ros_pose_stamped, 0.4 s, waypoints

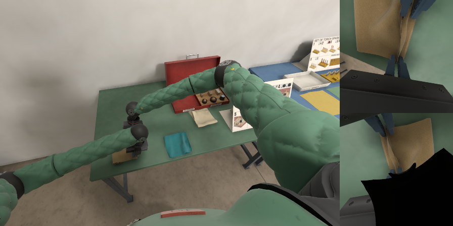R 635 92 27, -31 24 -92, -5 96 27, 8. L 529 87 24, -2 27 -96, 5 -96 -27, 9. Base. Head -14 49. Camera 141 -18 795, 63 -16 -76, -25 -97 0
right_pose: {position: {x: 0.6349, y: 0.0924, z: 0.0272}, orientation: {x: 0.046, y: -0.979, z: -0.129, w: 0.151}}
right_gripper: {position: 0.0083}
left_pose: {position: {x: 0.5289, y: 0.0874, z: 0.0243}, orientation: {x: -0.990, y: -0.027, z: 0.004, w: 0.137}}
left_gripper: {position: 0.0092}
base: {forward: 0.0000, left: 0.0000, turn_left: 0.000}
head: {pan: -0.249, tilt: 0.849}

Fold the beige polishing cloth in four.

right_pose: {position: {x: 0.6353, y: 0.0896, z: 0.0267}, orientation: {x: 0.043, y: -0.981, z: -0.112, w: 0.155}}
right_gripper: {position: 0.0103}
left_pose: {position: {x: 0.5293, y: 0.0848, z: 0.0234}, orientation: {x: -0.992, y: -0.028, z: 0.003, w: 0.120}}
left_gripper: {position: 0.0121}
base: {forward: -0.0001, left: 0.0001, turn_left: 0.000}
